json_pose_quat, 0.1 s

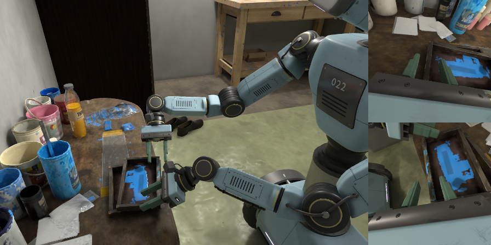R 558 -236 568, 14 77 -62, 98 -18 0, 46. L 628 -60 569, 86 -16 -49, -18 -98 0, 46. Camera 661 496 1166, -23 -82 -52, -96 27 0
{"right": {"position": [0.558, -0.236, 0.568], "rotation": [0.279, -0.691, -0.578, -0.332], "gripper": 0.046}, "left": {"position": [0.628, -0.060, 0.569], "rotation": [0.045, 0.859, -0.081, 0.504], "gripper": 0.046}}

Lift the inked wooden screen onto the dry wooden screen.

{"right": {"position": [0.555, -0.259, 0.607]}, "left": {"position": [0.608, -0.056, 0.608]}}
